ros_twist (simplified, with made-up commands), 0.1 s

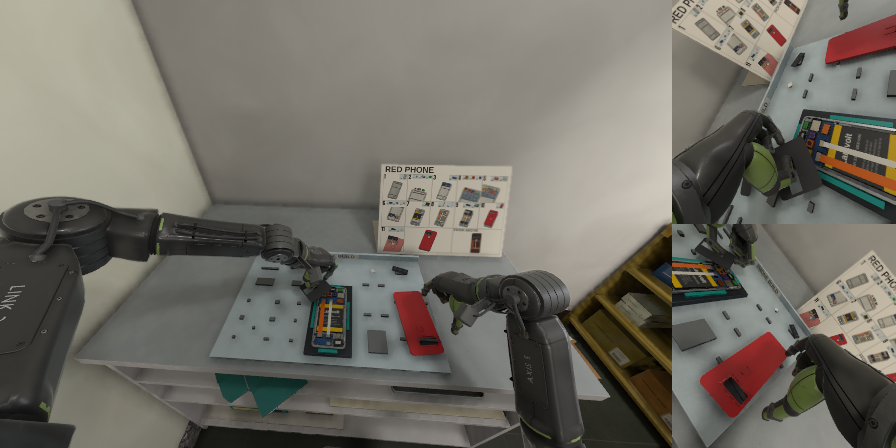R 425 -218 72, 1 1 -100, 90 43 1, 61, tips 15 -5 124, 15 98 125, 6 44 74, -10 40 66, -22 39 59. L 504 77 45, -3 3 -100, -74 67 4, 9, tips 17 -30 106, 18 -63 108, 7 -43 68, -10 -41 60, -21 -40 55. Base. Camera 109 6 559, 79 6 -61, 7 -100 0

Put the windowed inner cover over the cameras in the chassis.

right_twist: {linear: {x: 0.000, y: 0.000, z: 0.000}, angular: {x: 0.00, y: 0.00, z: 0.00}}
right_gripper: {position: 0.061}
right_thumb: {thumb_x: 0.000, thumb_y: 0.000, thumb_z: 0.000}
right_index: {index_x: 0.000, index_y: 0.000, index_z: 0.000}
right_middle: {middle_x: 0.000, middle_y: 0.000, middle_z: 0.000}
right_ring: {ring_x: 0.000, ring_y: 0.000, ring_z: 0.000}
right_little: {little_x: 0.000, little_y: 0.000, little_z: 0.000}
left_twist: {linear: {x: -0.027, y: -0.066, z: -0.006}, angular: {x: 0.00, y: -0.01, z: -0.70}}
left_gripper: {position: 0.005}
left_thumb: {thumb_x: 0.000, thumb_y: 0.000, thumb_z: 0.000}
left_index: {index_x: 0.000, index_y: 0.000, index_z: 0.000}
left_middle: {middle_x: 0.000, middle_y: 0.000, middle_z: 0.000}
left_ring: {ring_x: 0.000, ring_y: 0.000, ring_z: 0.000}
left_little: {little_x: 0.000, little_y: 0.000, little_z: 0.000}
cmd_vel: {linear: {x: 0.000, y: 0.000}, angular: {z: 0.00}}
